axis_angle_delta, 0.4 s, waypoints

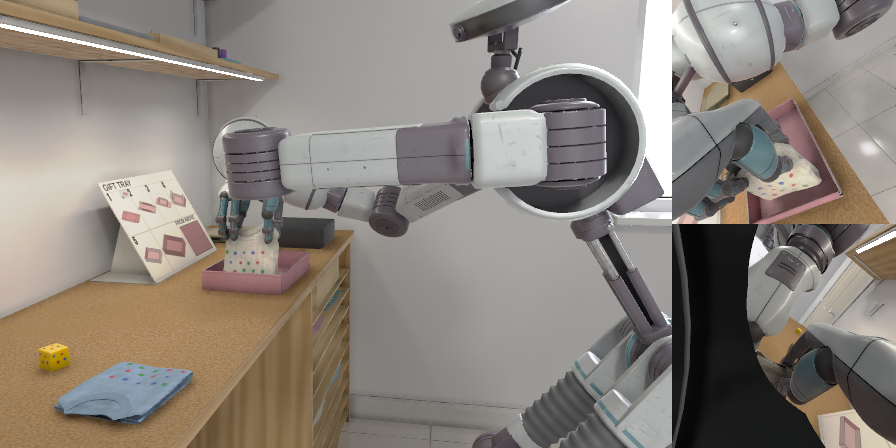R 777 -324 132, 0 26 -96, 6 96 26, 1, tips 22 50 152, 30 72 154, 6 70 153. L 677 -316 130, 0 18 -98, 1 98 18, 2, tips 22 -45 153, 31 -68 154, 6 -67 155. Base. Camera 281 1144 428, 15 -97 -17, -99 -15 0

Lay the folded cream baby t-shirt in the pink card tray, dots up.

right position: -0.4 -4.5 -7.0; rotation: -0.84 -0.47 0.26 0.1; gripper: 0.0; thumb: 0.3 2.3 -1.0; index: -0.1 -1.7 -0.6; middle: 0.0 -0.6 -0.3
left position: -0.3 -4.5 -7.1; rotation: -0.51 -0.86 -0.07 0.1; gripper: 0.0; thumb: 0.3 -2.9 -1.2; index: -0.2 1.8 -0.8; middle: 0.1 1.0 -0.5
base: 0.0 0.0 0.0
